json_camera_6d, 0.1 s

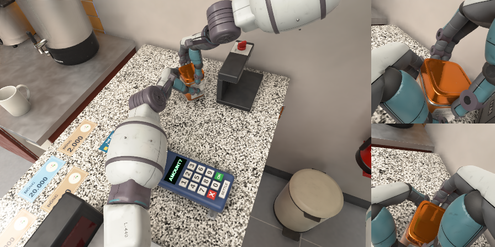R 18 -191 812, -5 65 76, -44 -70 57, 75, tips 21 5 154, 29 100 155, 5 100 155. L 18 -151 852, 77 3 64, 44 70 -56, 67, tips 22 -15 153, 30 -102 154, 6 -103 154. Camera 652, -7 -59 -80
{"right": {"position": [0.018, -0.191, 0.812], "rotation": [-0.896, 0.310, -0.318, -0.442, -0.696, 0.566], "gripper": 0.075, "thumb": [0.021, 0.005, 0.154], "index": [0.029, 0.100, 0.155], "middle": [0.005, 0.100, 0.155]}, "left": {"position": [0.018, -0.151, 0.852], "rotation": [0.467, -0.709, -0.528, 0.439, 0.705, -0.558], "gripper": 0.067, "thumb": [0.022, -0.015, 0.153], "index": [0.030, -0.102, 0.154], "middle": [0.006, -0.103, 0.154]}}

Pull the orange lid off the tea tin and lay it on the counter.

{"right": {"position": [0.016, -0.202, 0.798], "rotation": [-0.896, 0.308, -0.319, -0.441, -0.699, 0.563], "gripper": 0.060, "thumb": [0.025, 0.055, 0.145], "index": [0.029, 0.068, 0.148], "middle": [0.006, 0.082, 0.150]}, "left": {"position": [0.018, -0.148, 0.854], "rotation": [0.467, -0.712, -0.525, 0.442, 0.702, -0.559], "gripper": 0.052, "thumb": [0.025, -0.063, 0.141], "index": [0.029, -0.071, 0.149], "middle": [0.006, -0.085, 0.151]}}
